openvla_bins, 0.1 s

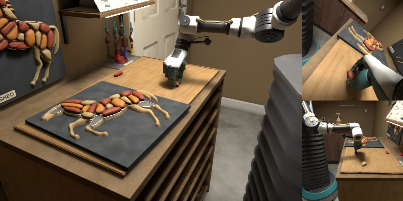R 107 -76 1071, 1 88 47, -59 39 -71, 13, tips 15 26 125, 15 66 126, 6 43 74, -10 40 66, -21 39 60. Base. Camera 471, -1 -88 -47

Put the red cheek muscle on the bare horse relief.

128 128 128 128 128 128 0 128 131 127 128 125 127 128 128 127 128 128 127 127 128 127 128 128 128
